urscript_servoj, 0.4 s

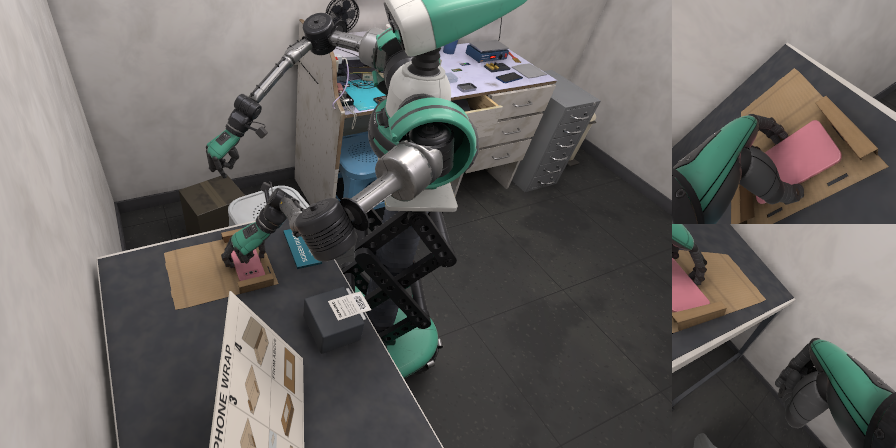R joints 90 44 -114 95 69 -30 25, 528 -112 92, 0 0 -100, 78 62 0, 0, tips 21 44 80, 17 47 124, 6 43 75, -10 41 66, -22 38 59. L joints 79 44 -118 111 26 -70 114, 434 162 16, 0 -2 -100, -93 -36 1, 70, tips 15 -4 124, 24 -89 125, 7 -89 124, -10 -42 56, -22 -41 51. Torso joints 348. Base. Camera 289 1024 995, -8 -72 -69, -100 3 9
servoj([1.5699, 0.7619, -1.9887, 1.6504, 1.2096, -0.5187, 0.4432]) # right
rq_move(255) # right
set_thumb([0.021, 0.044, 0.080]) # right
set_index([0.017, 0.047, 0.124]) # right
set_middle([0.006, 0.043, 0.075]) # right
set_ring([-0.010, 0.041, 0.066]) # right
set_little([-0.022, 0.038, 0.059]) # right
servoj([1.3773, 0.7747, -2.0522, 1.9446, 0.4556, -1.2242, 1.9955]) # left
rq_move(68) # left
set_thumb([0.015, -0.004, 0.124]) # left
set_index([0.024, -0.089, 0.125]) # left
set_middle([0.007, -0.089, 0.124]) # left
set_ring([-0.010, -0.042, 0.056]) # left
set_little([-0.022, -0.041, 0.051]) # left
set_torso([0.348])
set_base([0.000, 0.000, 0.0000])

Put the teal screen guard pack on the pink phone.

servoj([1.5715, 0.7631, -1.9884, 1.6526, 1.2089, -0.5201, 0.4442]) # right
set_index([0.017, 0.048, 0.124]) # right
set_middle([0.006, 0.043, 0.074]) # right
set_little([-0.021, 0.039, 0.059]) # right
servoj([1.4763, 0.8230, -2.0421, 2.0401, 0.5414, -1.2682, 1.9526]) # left
rq_move(21) # left
set_thumb([0.015, 0.004, 0.124]) # left
set_index([0.024, -0.099, 0.125]) # left
set_middle([0.007, -0.098, 0.126]) # left
set_ring([-0.010, -0.041, 0.062]) # left
set_little([-0.022, -0.039, 0.056]) # left
set_base([0.000, 0.000, -0.0004])
